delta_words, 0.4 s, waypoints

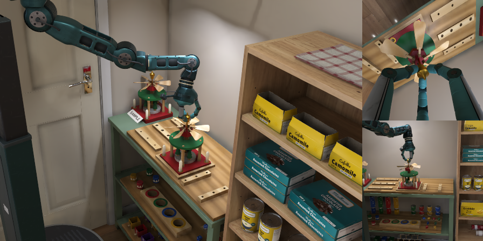R 62 935 1678, 11 97 22, 43 -25 87, 23, tips 0 -20 151, 17 10 152, -17 10 152. Base. Camera 1193, 2 50 87, 100 -4 0

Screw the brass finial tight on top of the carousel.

R left 1 up 1 cw 53 close 15t500505498i492496496m508495496 B500500500
